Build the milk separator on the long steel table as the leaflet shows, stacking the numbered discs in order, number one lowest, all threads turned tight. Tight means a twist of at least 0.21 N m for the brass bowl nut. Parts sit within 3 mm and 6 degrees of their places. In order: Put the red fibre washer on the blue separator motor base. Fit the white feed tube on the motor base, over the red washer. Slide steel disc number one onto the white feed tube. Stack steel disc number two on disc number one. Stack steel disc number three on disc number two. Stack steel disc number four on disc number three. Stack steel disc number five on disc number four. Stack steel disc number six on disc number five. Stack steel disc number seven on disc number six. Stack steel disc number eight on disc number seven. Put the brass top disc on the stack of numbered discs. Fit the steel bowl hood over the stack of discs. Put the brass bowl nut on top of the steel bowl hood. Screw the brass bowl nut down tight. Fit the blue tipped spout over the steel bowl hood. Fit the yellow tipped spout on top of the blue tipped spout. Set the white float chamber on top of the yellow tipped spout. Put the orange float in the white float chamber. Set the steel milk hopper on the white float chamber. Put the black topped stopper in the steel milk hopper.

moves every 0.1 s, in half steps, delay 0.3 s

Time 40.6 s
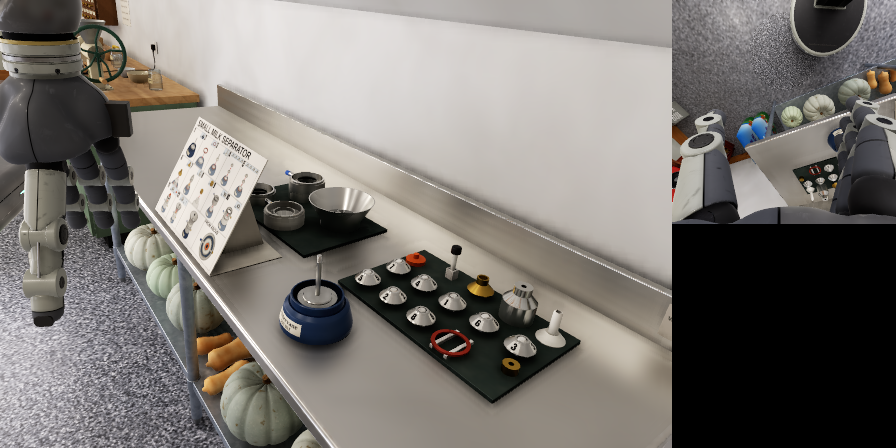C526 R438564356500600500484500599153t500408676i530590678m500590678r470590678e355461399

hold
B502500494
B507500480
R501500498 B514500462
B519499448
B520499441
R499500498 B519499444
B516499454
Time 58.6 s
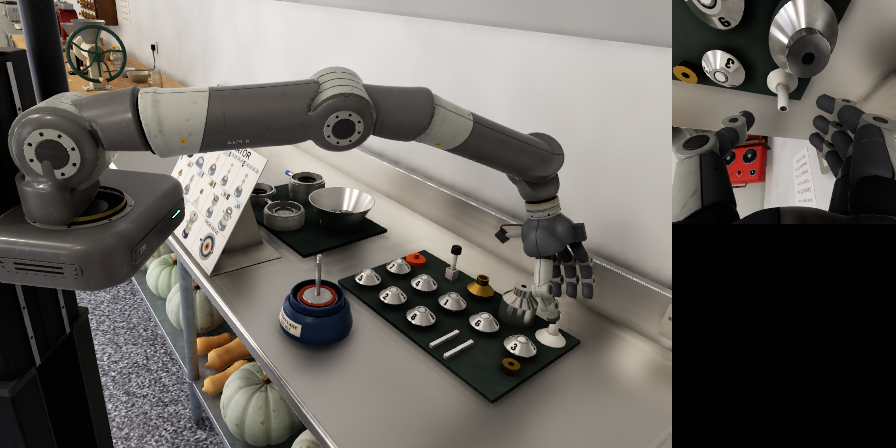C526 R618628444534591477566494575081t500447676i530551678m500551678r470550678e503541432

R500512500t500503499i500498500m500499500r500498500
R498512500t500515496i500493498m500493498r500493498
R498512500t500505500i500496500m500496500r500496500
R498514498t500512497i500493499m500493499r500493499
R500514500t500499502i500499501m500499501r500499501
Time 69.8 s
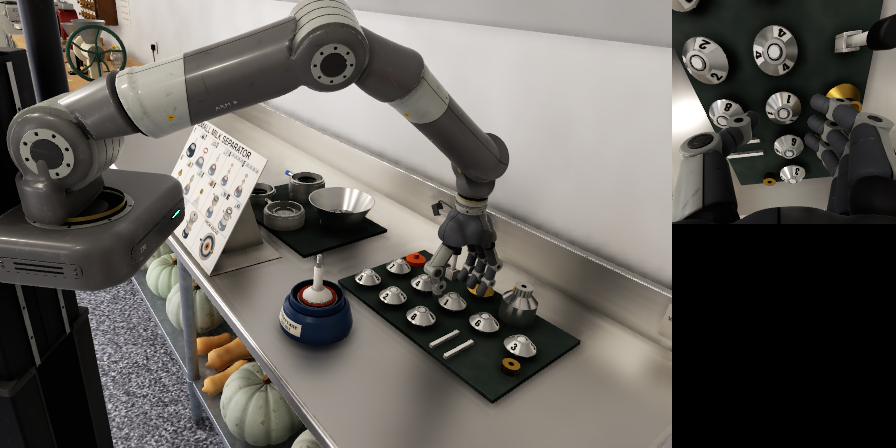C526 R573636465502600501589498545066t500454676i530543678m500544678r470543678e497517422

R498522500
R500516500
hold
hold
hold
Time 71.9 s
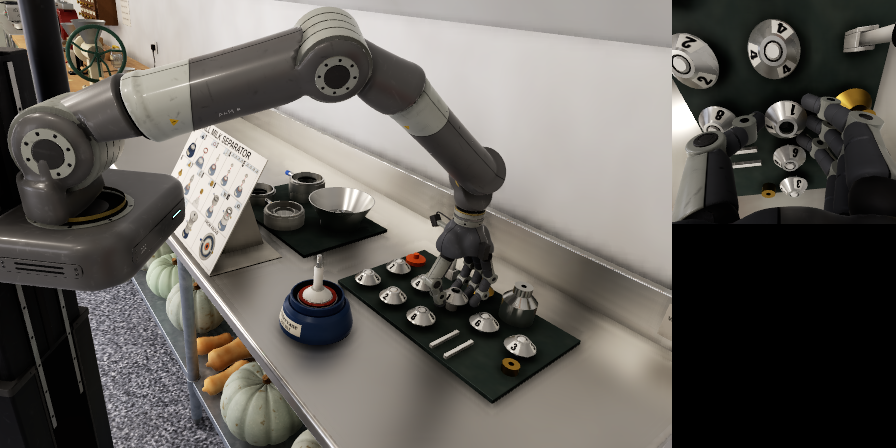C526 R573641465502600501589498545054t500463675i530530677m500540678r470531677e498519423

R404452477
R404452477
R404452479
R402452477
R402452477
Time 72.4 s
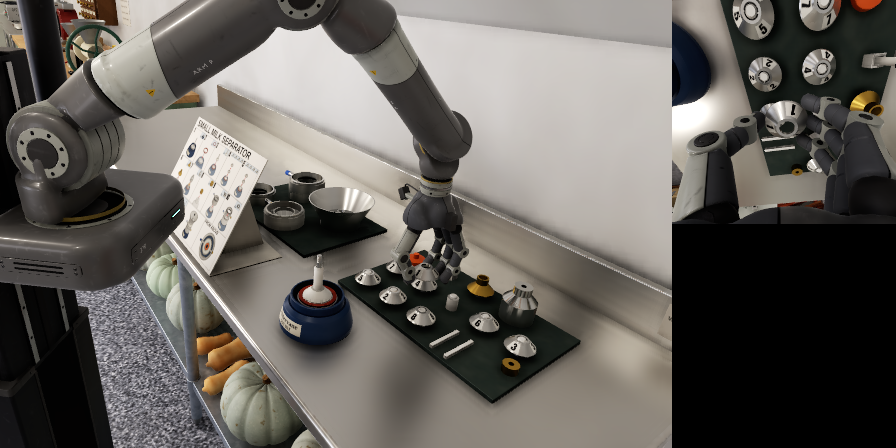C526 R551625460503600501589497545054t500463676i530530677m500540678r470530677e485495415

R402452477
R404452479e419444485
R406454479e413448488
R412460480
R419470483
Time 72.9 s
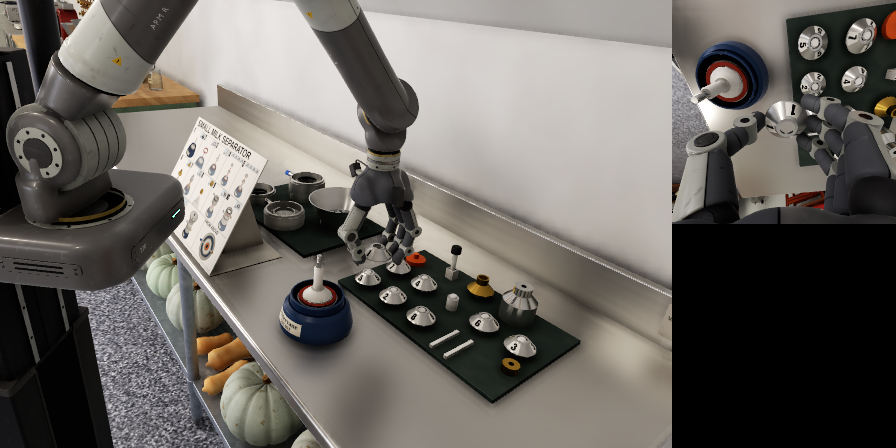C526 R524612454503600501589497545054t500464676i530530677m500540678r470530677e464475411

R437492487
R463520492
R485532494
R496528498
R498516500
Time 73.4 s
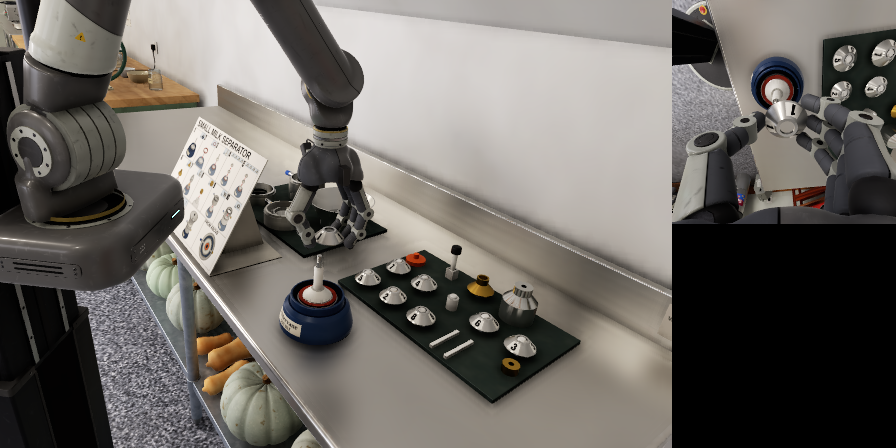C526 R501603449503600501589497545054t500464676i530530677m500540678r470530677e442463411

hold
hold
hold
hold
hold
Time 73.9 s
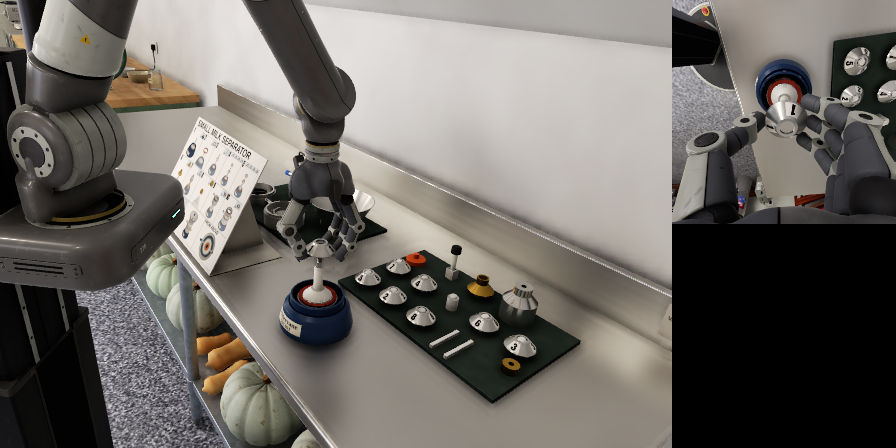C526 R499609449502600501589498545054t500464676i530530677m500540678r470530677e445465411

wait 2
R500504500502500498500
R498510498504500496500
R498530498
R498550500
R500562502
R502564500
R500556500
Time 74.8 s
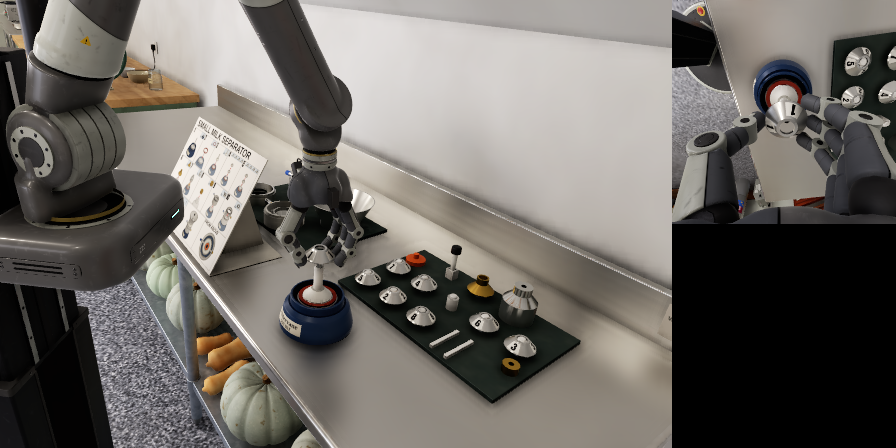C526 R499614448503600503589496545054t500464676i530530677m500540678r470530677e447465410

R498544500
R498532500
R500524500
R500512498t500506499m500490498
hold
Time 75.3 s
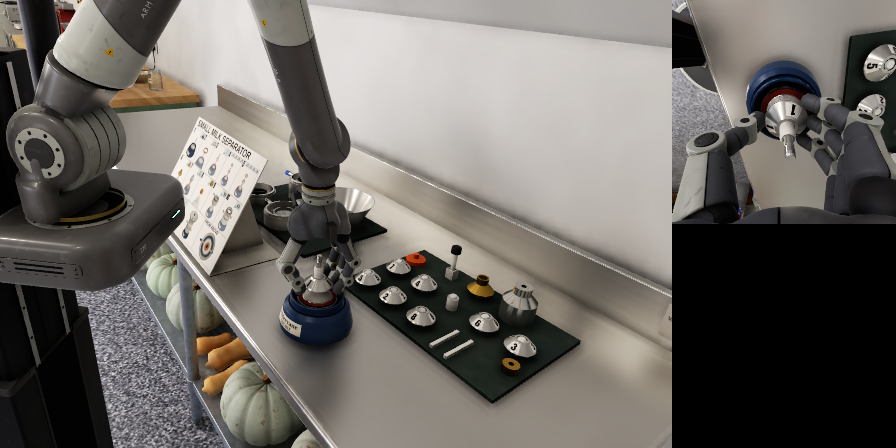C526 R499628449503600503589496545054t500464676i530530677m500540679r470530677e461473413

hold
hold
Rt500505499m500492499
R500498500t500502500m500497500
R500496500t500499500i500501500m500501500r500501500
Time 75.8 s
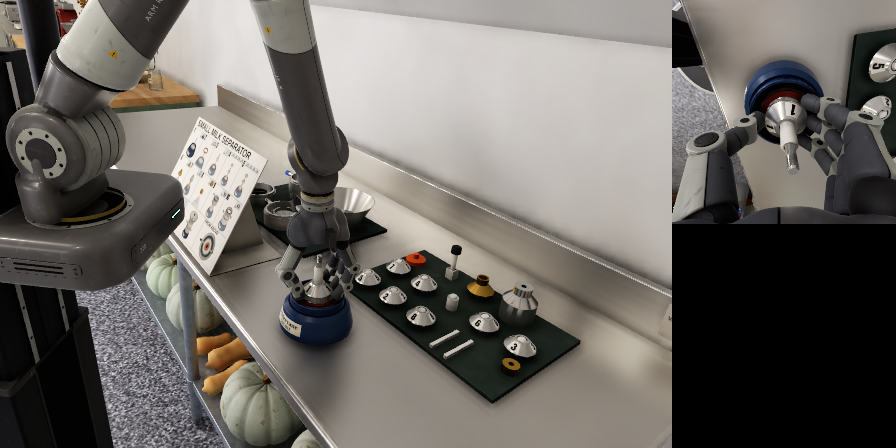C526 R499631448504600503589496545054t500463676i530530677m500540678r470530677e463474415

R500496500t500498500i500503500m500502500r500502500
Rt500496500i500504500m500503500r500504500
R502492500t500495500i500505500m500504500r500505500
R508468497t500493500i500510501m500506500r500510501
R523450493m500502500r500509501
R555466480i500507501m500498500
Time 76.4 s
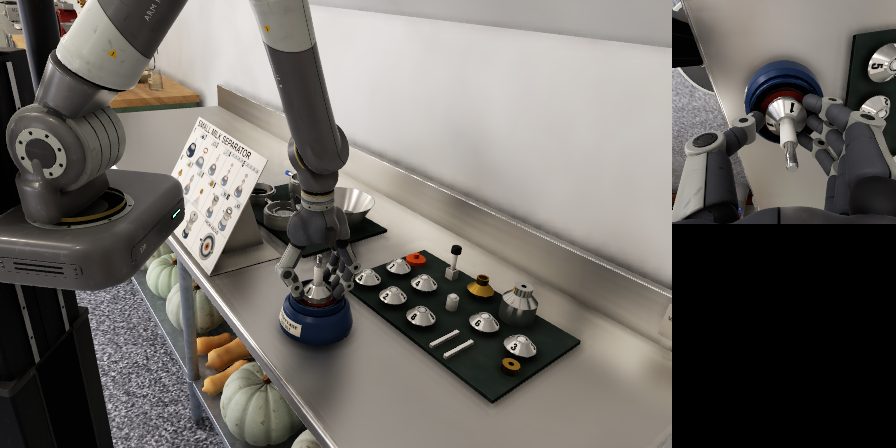C526 R499630448503600503589496545059t500461676i530533677m500543679r470533677e463474415

R586494471m500497499r500504500
R604508473498500502500i500502500e554540468
R606510486498500502500e559546476
R595508517
R583508550498500500500
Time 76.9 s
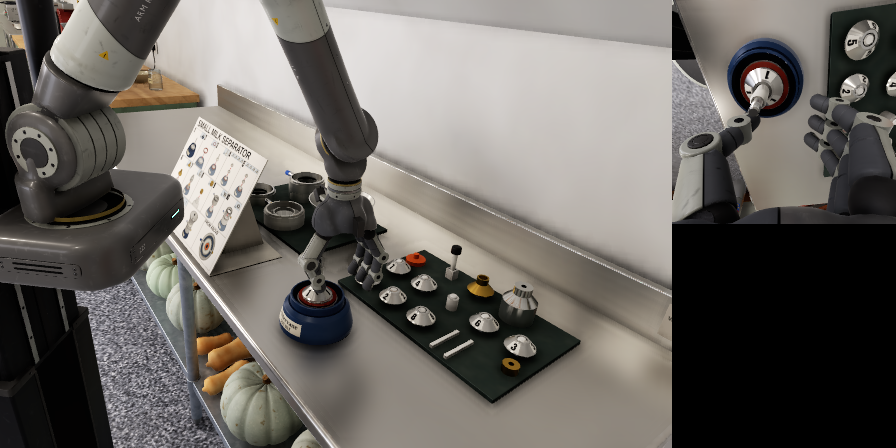C526 R513623444503600503589496545066t500455676i530542678m500544678r470543678e462474408

R566508578
R546510592
R531516582
R523524567500500500500
R515534544
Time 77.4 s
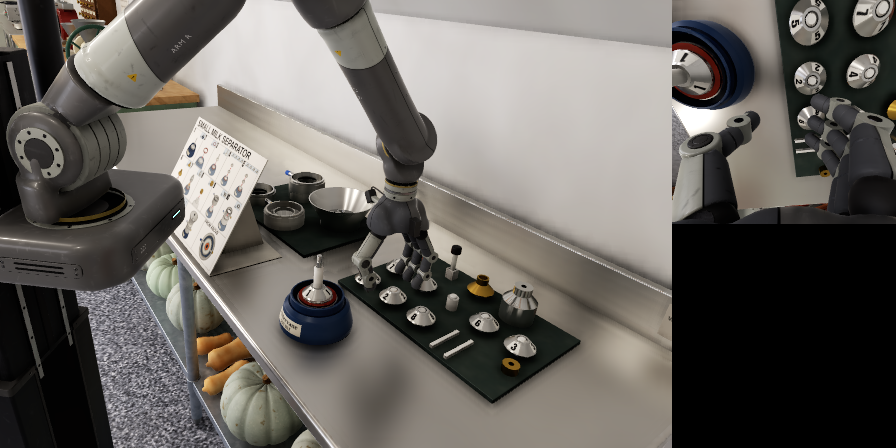C526 R536626455502600501589498545066t500455676i530543678m500543678r470544678e477486410

R508540521
R503532506
R500520502
R500508500
hold
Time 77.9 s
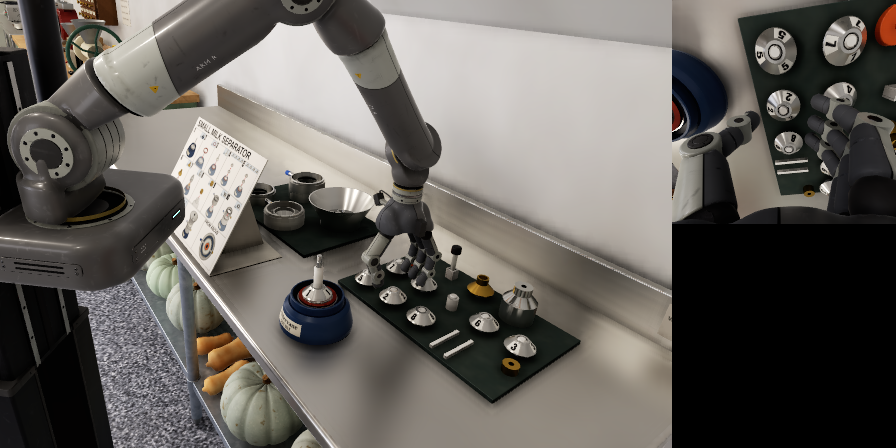C526 R541634468501600501589499545066t500455676i530543678m500543678r470544678e486496421

hold
hold
R500500500
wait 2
R500518500
R500534500
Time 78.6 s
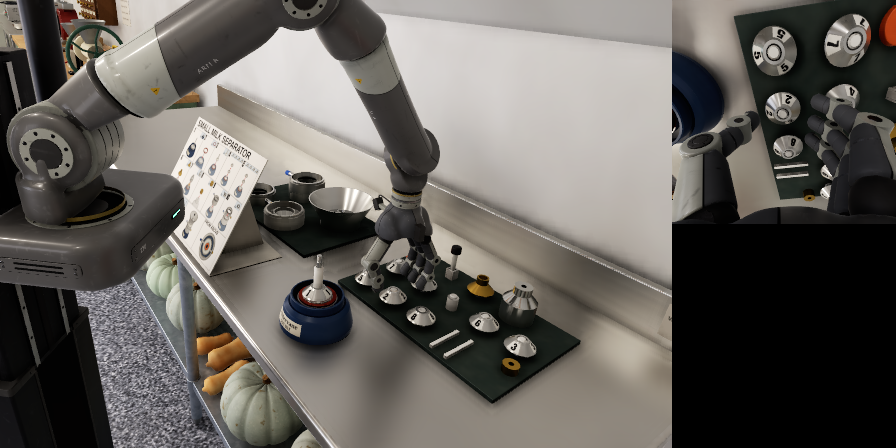C526 R541636468502600501589498545066t500455676i530543678m500543678r470544678e487497421

R500538500
R500530498
R498522500
R498514500
R500508500
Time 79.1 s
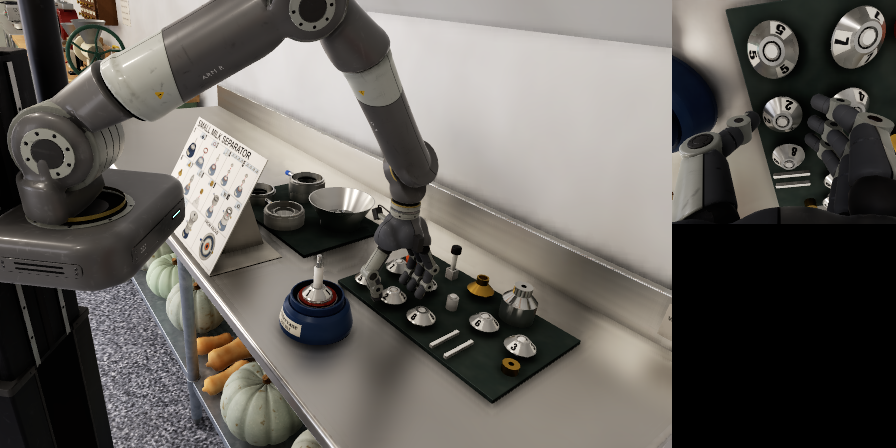C526 R541643468501600501589498545066t500455676i530543678m500543678r470544678e489501422

hold
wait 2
Rt500508500i500491500m500492500r500492500
Rt500512500i500488500m500488500r500488500
Rt500512500i500488500m500488500r500488500
Rt500499500i500487500m500501500r500488500
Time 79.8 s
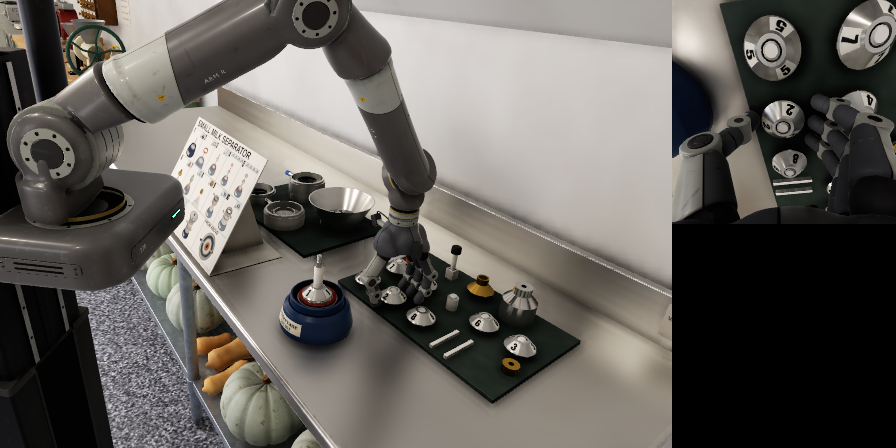C526 R541646468502600501589498545066t500455676i530543678m500543678r470544678e490503423

Rt500502500i500500499m500498500r500501500
Rt500505498i500501499m500496499r500502499
Rt500509498i500502499m500494499r500502499
Rt500510498i500499500
R500484500m500493499r500498500
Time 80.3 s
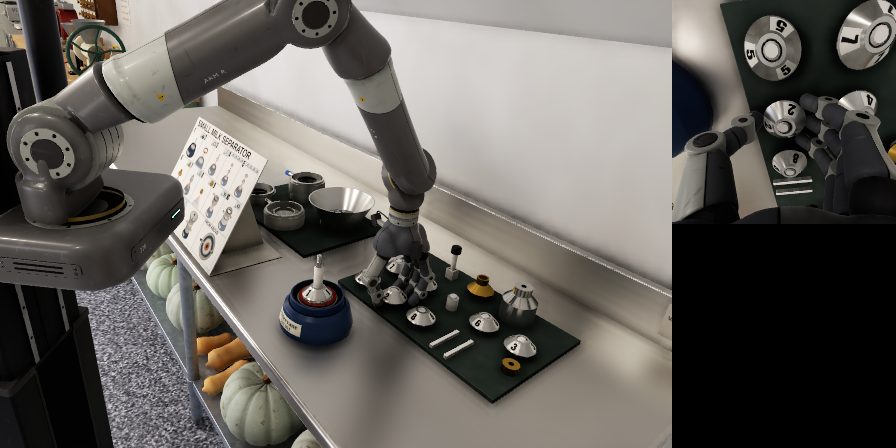C526 R541646468502600501589498545056t500460676i530528678m500539678r470529678e490503423

R500454500
R495428493i500499500m500492499r500498500e470456479
R482414480i500498500m500490499e459442469
R470418462m500490498e450436464
R458432447e444436461
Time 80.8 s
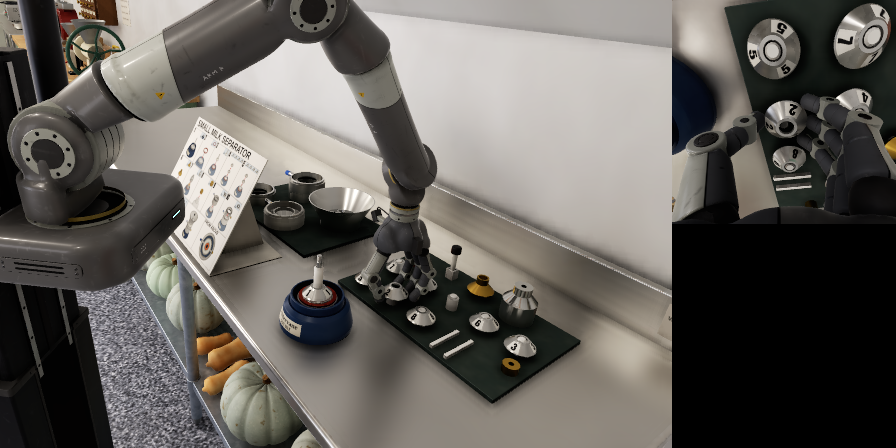C526 R541643468502600501589498545054t500463676i530530678m500540679r470531677e488500422

R446444440e440440461
R440446441e434440464
R433446452e427442472
R425446465e420444481
R420446479e416446493
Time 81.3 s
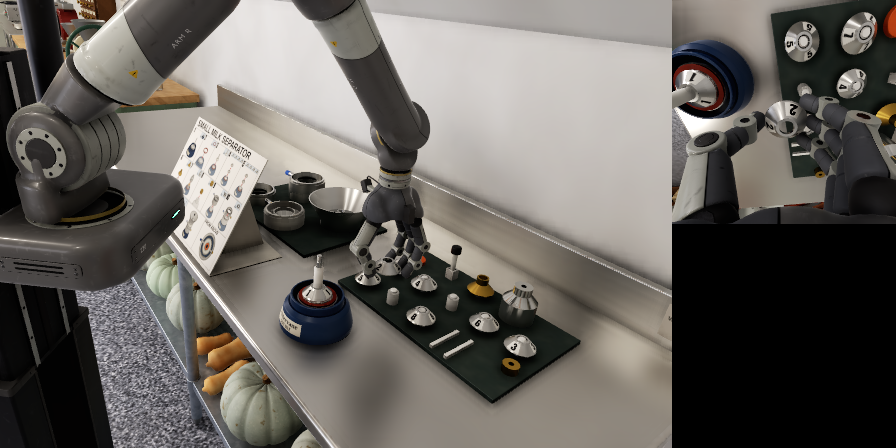C526 R532621457502600501589497545054t500463676i530529678m500540679r470530677e474483413

R419450491e415452502
R424462497e422460509
R432476500e436472511
R449496502
R470522501
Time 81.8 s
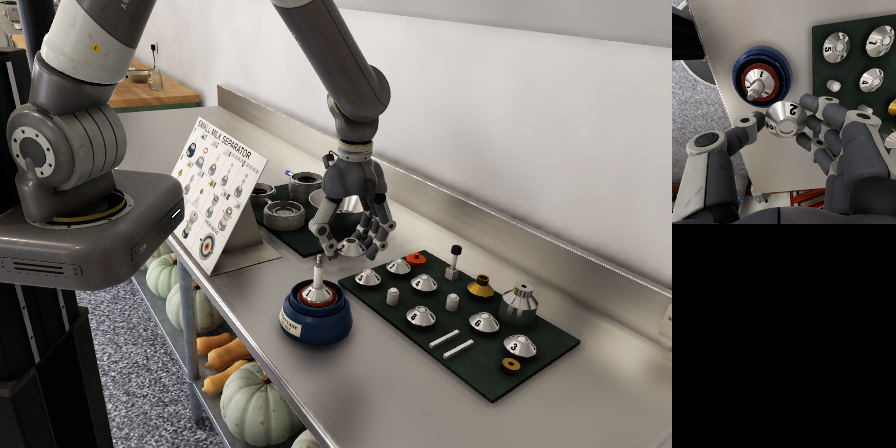C526 R511606449503600501589497545054t500463676i530528678m500540679r470530677e451467409

R488530501
R498524502
R500514500
hold
hold
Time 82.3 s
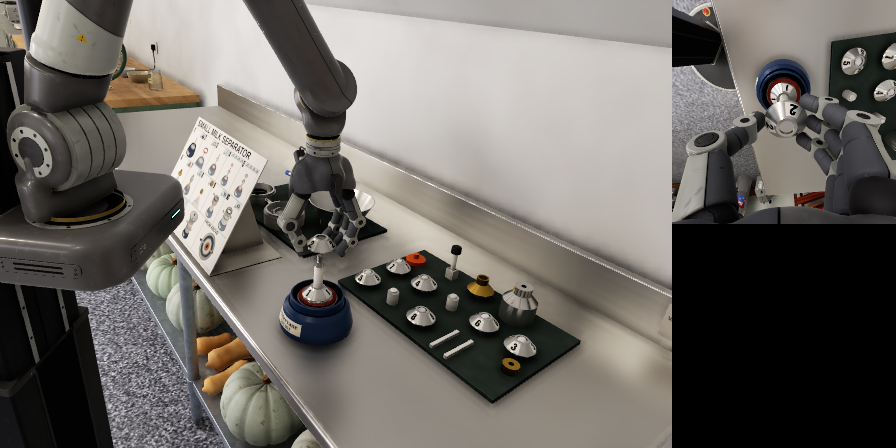C526 R499607449502600501589498545054t500463676i530528678m500540679r470530677e444464411

hold
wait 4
R498504500502500498500
R498510500504500496500
R498528498
R498548498
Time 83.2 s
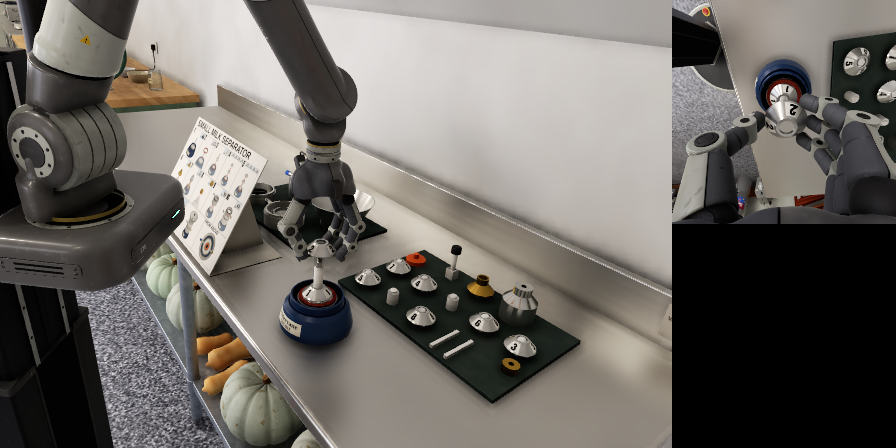C526 R499609449502600501589498545054t500463676i530528678m500540679r470530677e446465411

R500562500
R500566502
R498558500
R498544500
R500532500
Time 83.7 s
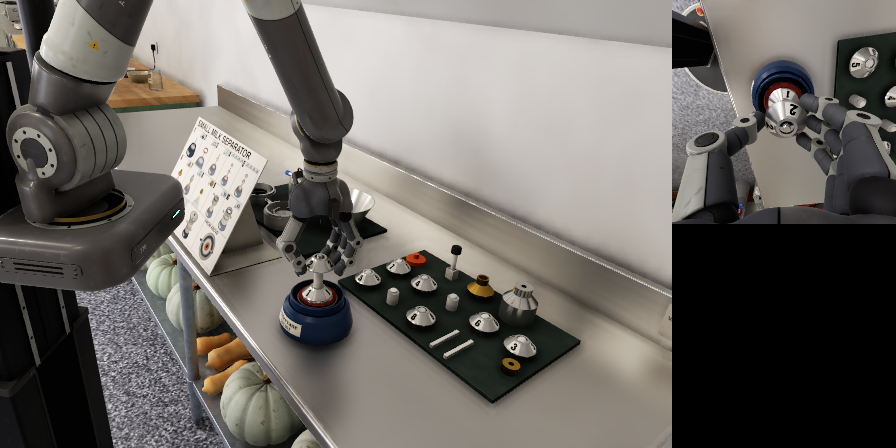C526 R499619449503600503589496545054t500463676i530528678m500540679r470530677e453469411

R500522500
R500512498
hold
hold
hold
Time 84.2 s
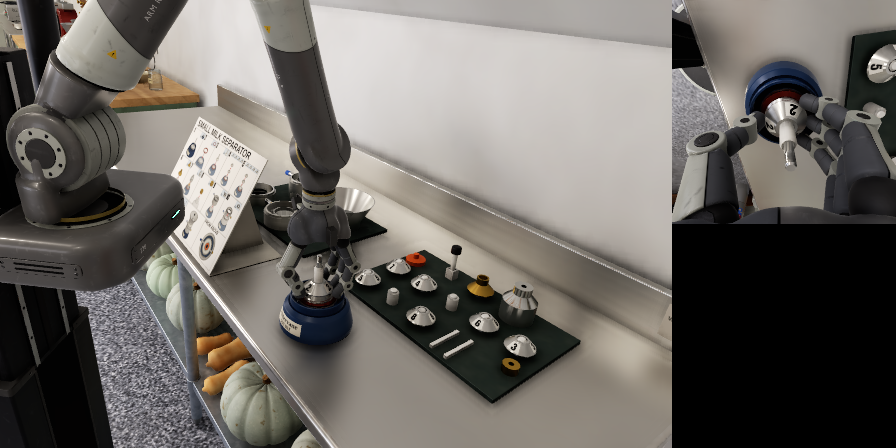C526 R499630449503600503589496545054t500463676i530528678m500540679r470530677e463474414

R500498500t500505499m500492499
R500496500t500502500m500497500
Rt500499500i500501500m500501500r500501500
R500498500t500498500i500502500m500502500r500503500
R500496500t500497500i500504500m500503500r500504500
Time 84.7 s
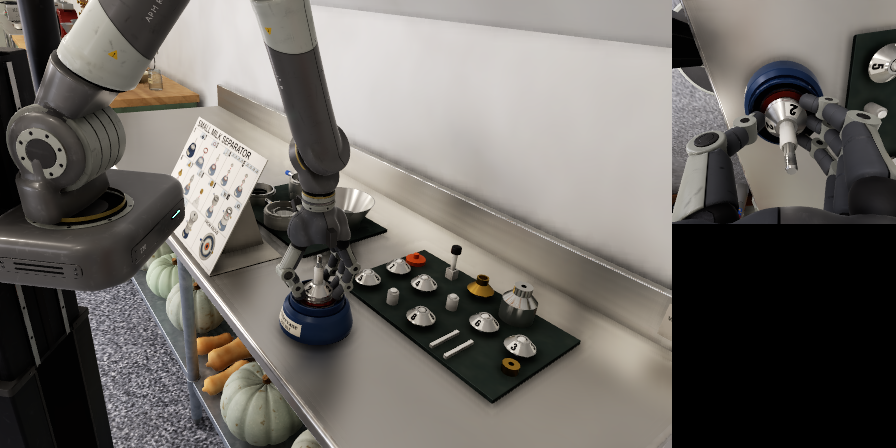C526 R499631449503600503589496545054t500463676i530528678m500540679r470530677e463474415

R502492500t500496500i500505500m500504500r500505500
R506470499t500493500i500513500m500506499r500510500
R517452492m500503500r500509501
R547466479m500499500r500507501
R580494467500502502500m500497500
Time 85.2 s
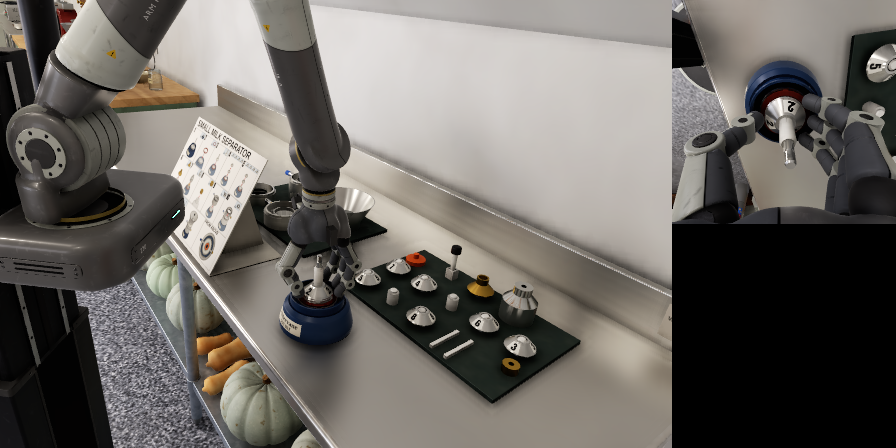C526 R499629449503600503589496545061t500460676i530533678m500544679r470534677e462474414

R597510463r500502500e548536465
R597512463500502500500e548538467
R593510462498504498500e545538473
R593510464
R596512471498502500500
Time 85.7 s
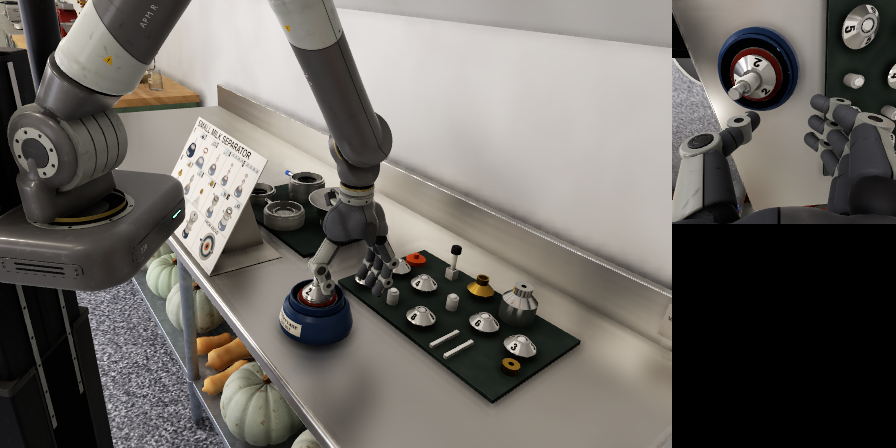C526 R517624441502600503590497544066t500455676i530543678m500544678r470543678e464476406

R598510473
R597510479500502498500
R599510483500504498500
R600510489
R601510493498502498500
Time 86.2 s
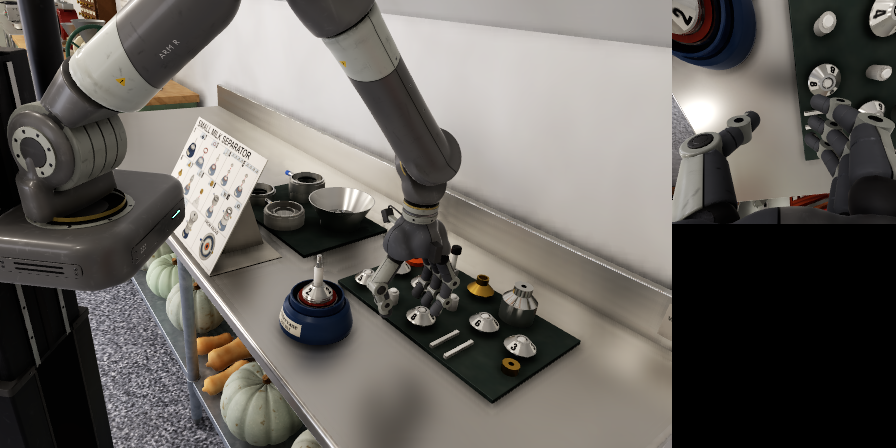C526 R544627432502600502591498542066t500455676i530543678m500544678r470543678e477488400

R601510497498502498500
R600510503498502498500
R598510505
R594510505500502498500
R584508503500502498500
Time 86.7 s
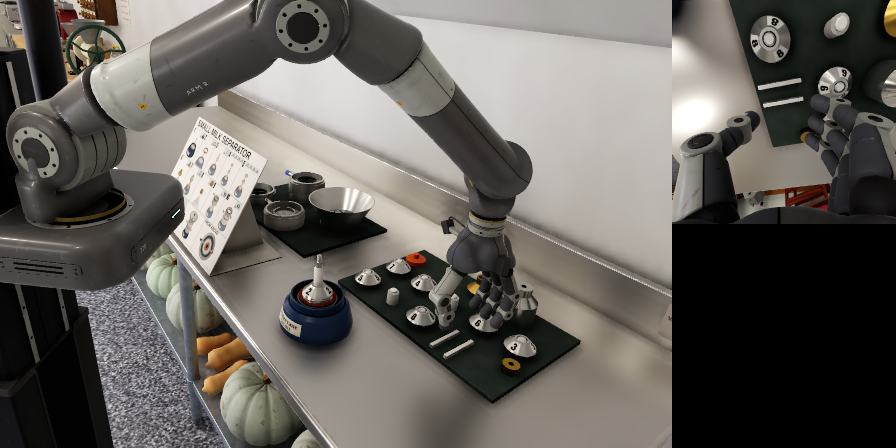C526 R572630430502600501592498540066t500455676i530543678m500544678r470543678e491505402

R572508504498502498500
R556510504
R540514502500502498500
R522516498
R508514499
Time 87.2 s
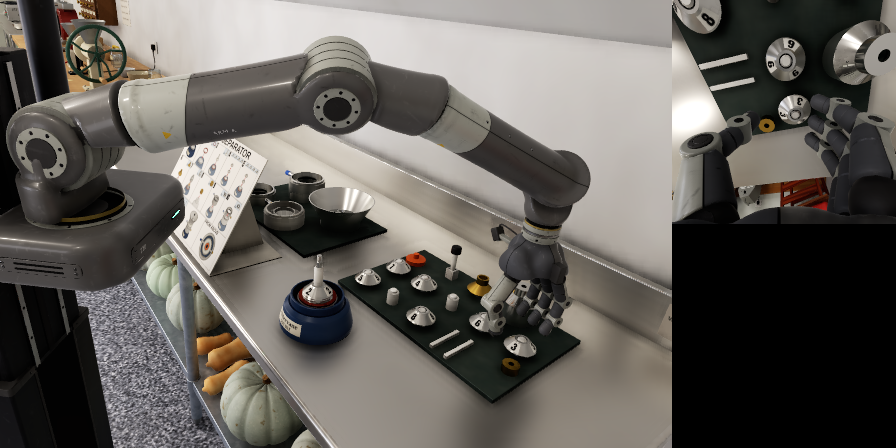C526 R594633431501600501592499538066t500455676i530543678m500544678r470543678e502528411

R502508500
hold
hold
hold
hold
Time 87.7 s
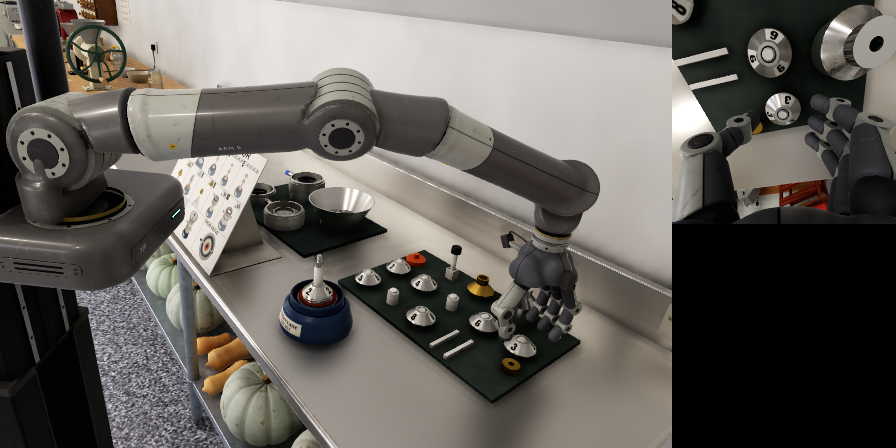C526 R598636432502600501593498537066t500455676i530543678m500544678r470543678e504539415

R500518498
R500534498
R500538500
R500528500
R500520500
R500516500
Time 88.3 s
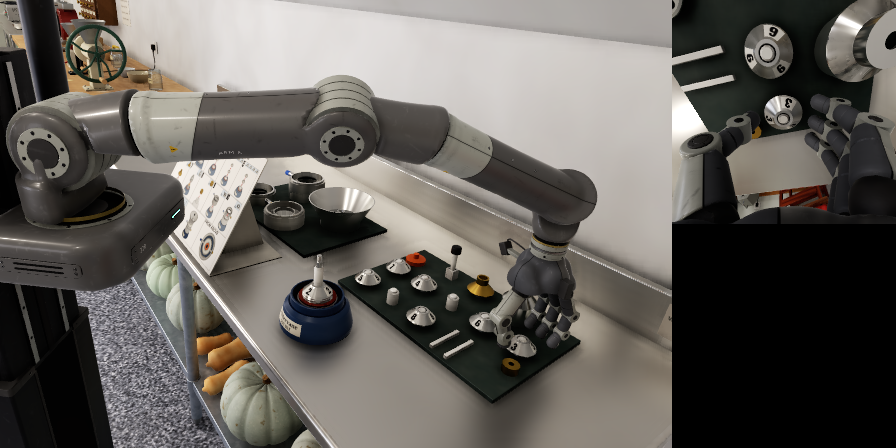C526 R598641431502600501593498537066t500455676i530543678m500544678r470543678e504541415

R500510500
hold
hold
hold
hold
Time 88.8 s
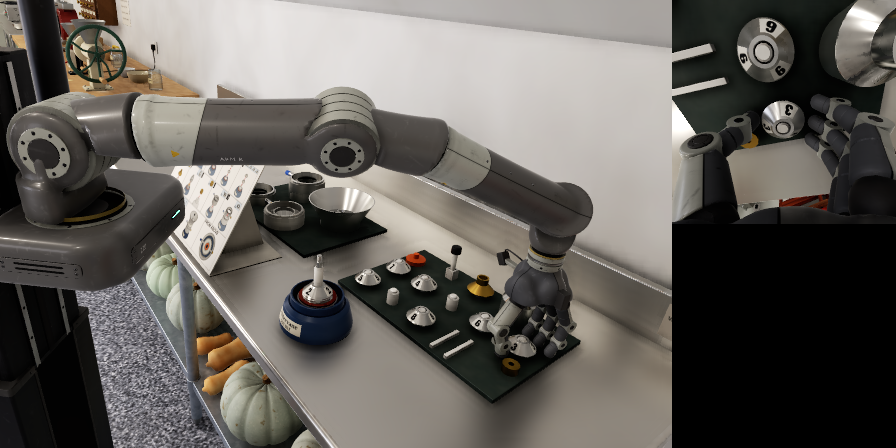C526 R598646432502600501593498537066t500455676i530543678m500544678r470543678e505545415

Rt500509500i500492501m500491500r500492500
Rt500512500i500488501m500488500r500488500
Rt500512500i500488500m500487500r500488500
Rt500500499i500487500m500499500r500488500
Rt500502499i500500499m500497499r500501500
Rt500506498i500501499m500496498r500502499
Rt500510498i500502499m500494498r500502499
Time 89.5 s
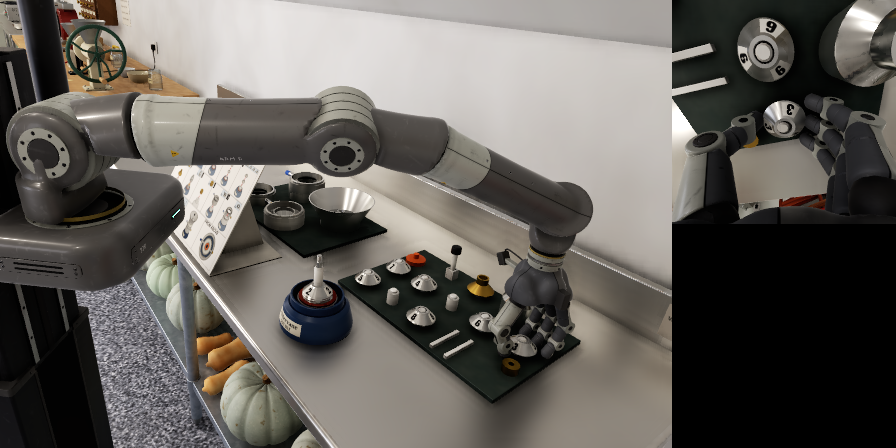C526 R598645431502600501593498537054t500461676i530533678m500538679r470534678e505545415

Ri500499499r500499499
R500482500m500493499
R498450500i500499500
R482436502m500492499e488430479
R457448507m500491499r500499500
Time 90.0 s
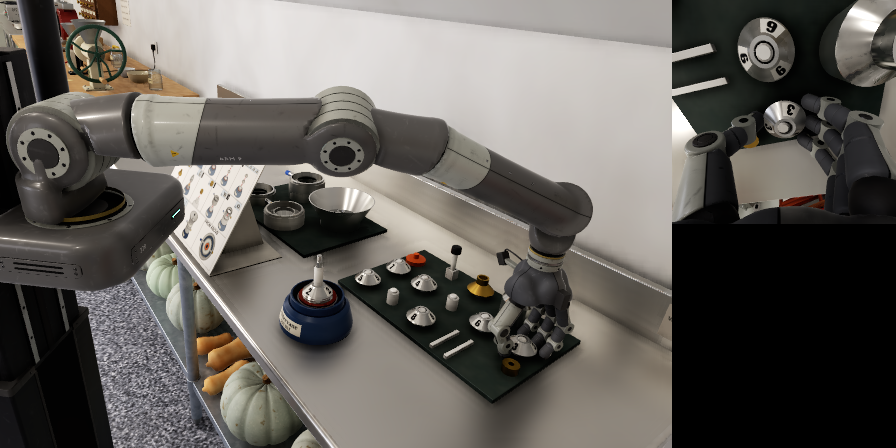C526 R598646431502600501593498537054t500462676i530530677m500539678r470532677e505545415

R440464511
R428468512
R414466514
R403462517
R397462519
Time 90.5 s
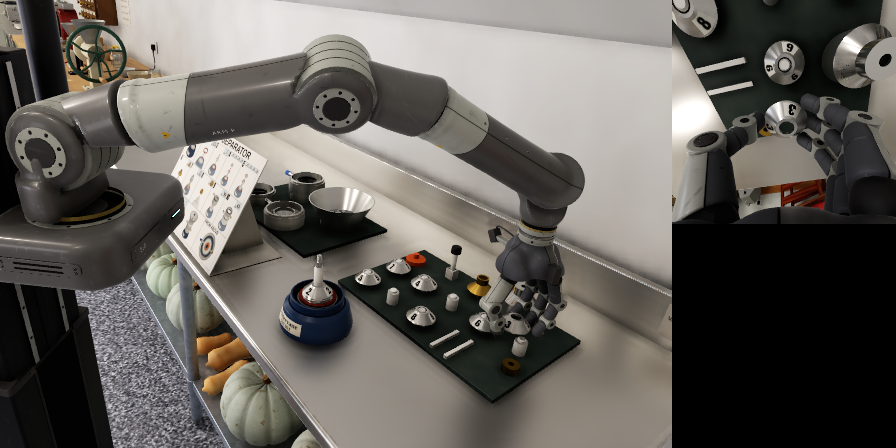C526 R591633433502600501593497537054t500463675i530530677m500540679r470531677e501525410

R397464519
R399464517e445424490
R399462517e442430493
R397462517e438432499
R397464519e435436503
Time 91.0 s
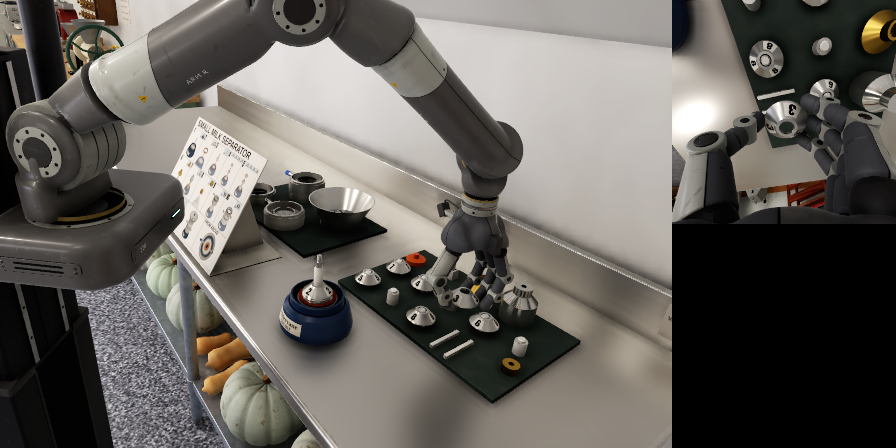C526 R565623438503600501593497537054t500463675i530530677m500540679r470530677e487498406

R399464519e433440507
R399462517e431444508
R399462519e426446510
R399462519e424450514
R401464517e420454515
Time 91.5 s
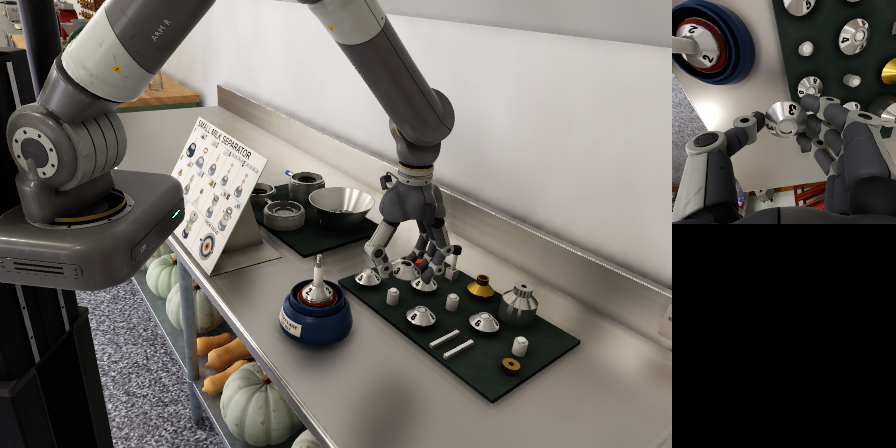C526 R539614442503600501593497537054t500463675i530530677m500540679r470530677e469479406

R407470518i500499500m500489498e424460516
R418480517
R434498513
R461522508
R481532504
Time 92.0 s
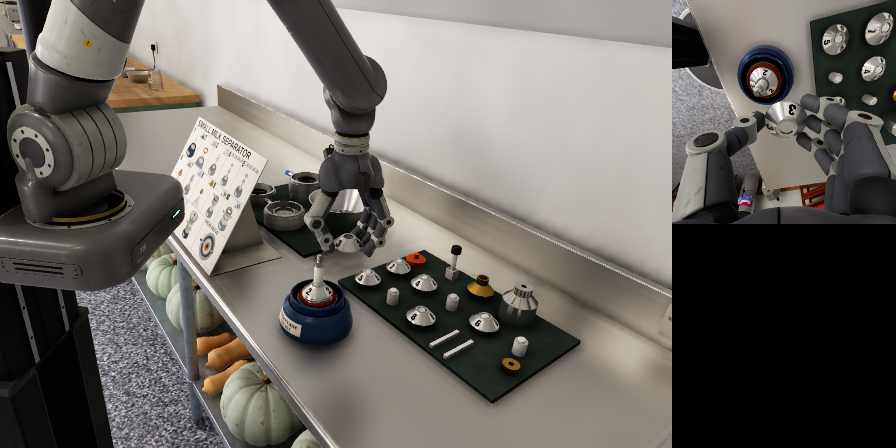C526 R509603447503600501593497537054t500463675i530530677m500540679r470530677e446465410

R494528501
R500516502
R500506500
hold
hold
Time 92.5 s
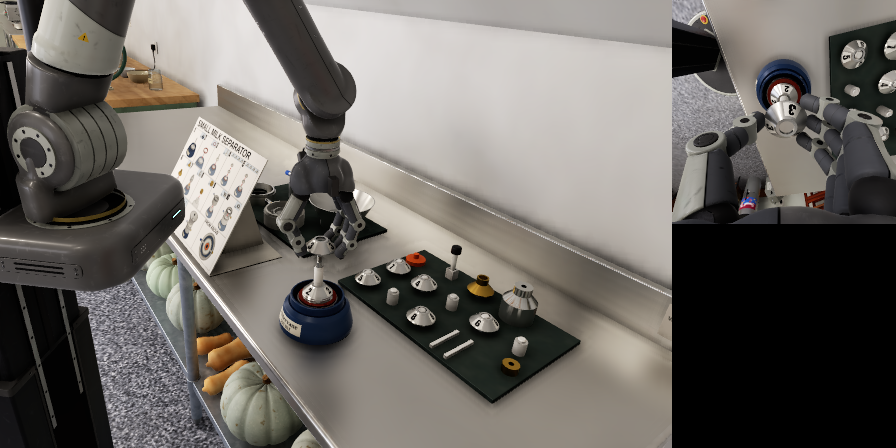C526 R499608449502600501593498537054t500463675i530529677m500540679r470530677e444464412

hold
hold
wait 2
R500504500500500498500
R500512500502500496500
R498530500
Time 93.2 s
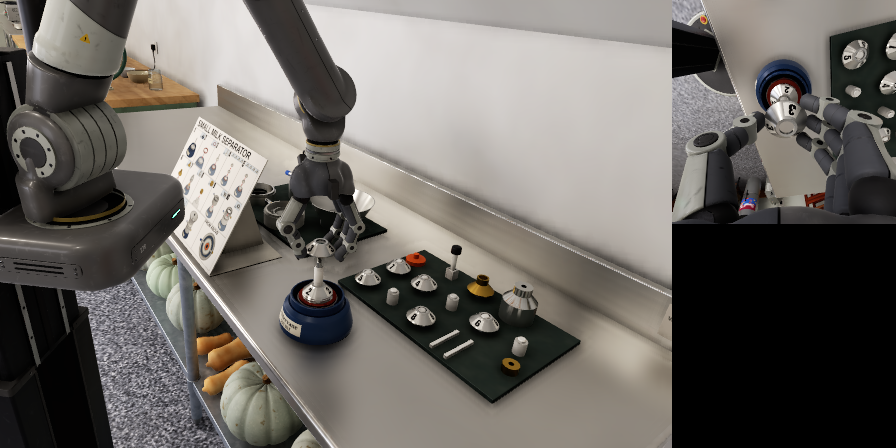C526 R499609449502600501593498537054t500463675i530529677m500540679r470530677e445464412

R498548498
R500562500
R500564500
R500556500
R500544500
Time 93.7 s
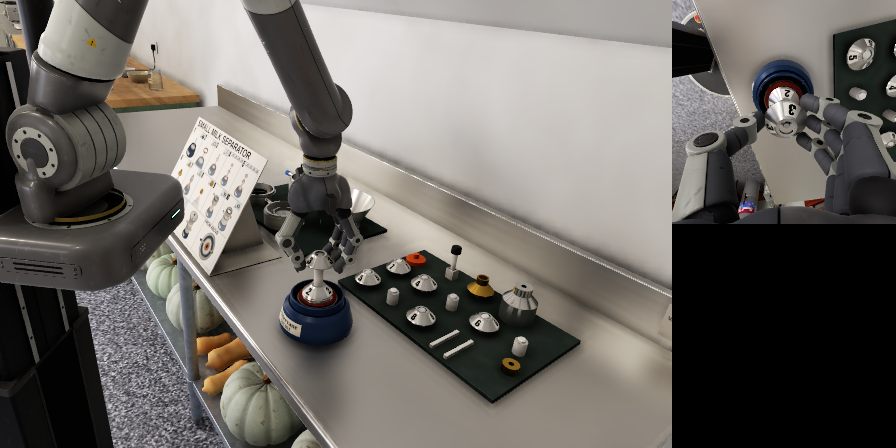C526 R499617449503600502593496537054t500463675i530529677m500540679r470530677e450467412

R500532500
R500522500
R498512500
hold
hold
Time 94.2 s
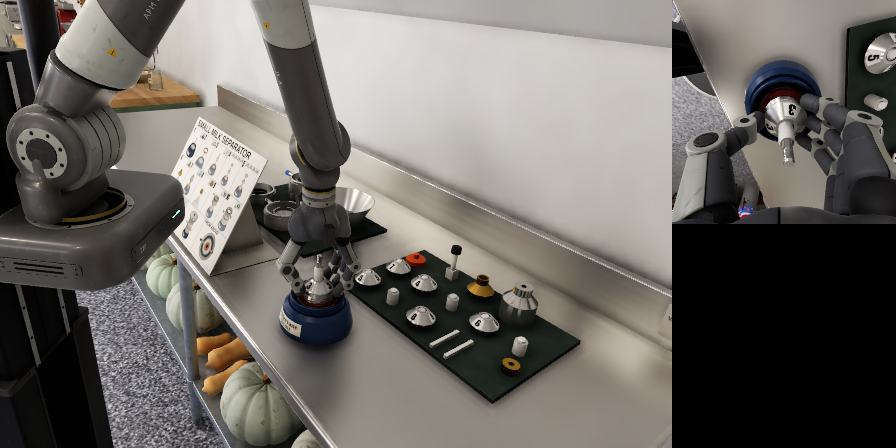C526 R499630449503600502593496537054t500463675i530529677m500540679r470530677e462473415

hold
Rt500503500m500495499
R500498500t500499500m500499500
R500496500t500498500i500502500m500502500r500502500
Rt500497500i500503500m500503500r500503500
R500496500t500497500i500505500m500504500r500505500
R500492500t500493500i500512500m500507500r500510500
